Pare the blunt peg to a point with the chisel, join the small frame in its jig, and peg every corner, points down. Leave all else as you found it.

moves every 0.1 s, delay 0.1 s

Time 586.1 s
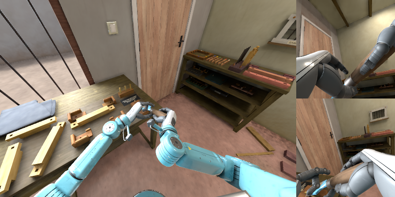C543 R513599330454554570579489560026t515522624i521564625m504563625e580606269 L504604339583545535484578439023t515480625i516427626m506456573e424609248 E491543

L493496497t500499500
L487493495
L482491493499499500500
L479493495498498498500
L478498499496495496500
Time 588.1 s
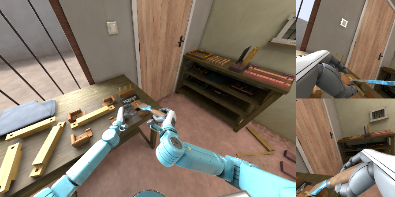C543 R513600330454554570579489560026t515522624i521564625m504563625e580606269 L476623357569536563554532422022t515479625i516427626m506456574e421609245 E491543

hold
hold
hold
R502502499501498502500m500493497
R504505499502497503500
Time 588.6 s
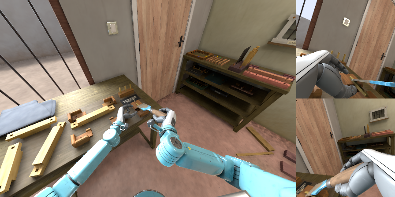C543 R513600330454554570579489560026t515522624i521564625m504563625e580606269 L475624357568536564556531423022t515479625i516427626m506456574e422609245 E491543

R504506498502497503500
R501507498502497502500
R499504498
hold
R500500499
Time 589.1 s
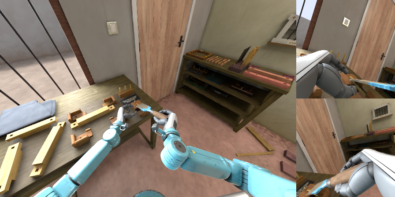C543 R514603329449550570577490563026t515522624i521564625m504563625e585605266 L475624357568536564556531423022t515479625i516427626m506456574e422609245 E491543

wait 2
R500499500500498500500 L507501504t500498500i499503500
L513502509500501500500t501492498i500510498m500500499
L517502512t500497500i499504500m500500501
L515502511t500494499i500507499m500500499
L512502509t501487497i502513496m500500497
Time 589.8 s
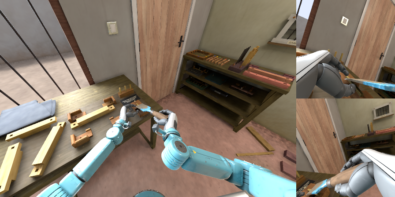C543 R514603329448550569576490564026t515522624i521564625m504563625e586605265 L480625360569536563555531422014t516474624i515434625m506456574e427609248 E491543

L510501507t500499500i500501499m500500501
L509501506t499504501i499494501m500500502
L508502505t499508502i498490502m500500502
R499500501 L505503503498500499500t500504501i500495501
L501504501495500497500i500499500
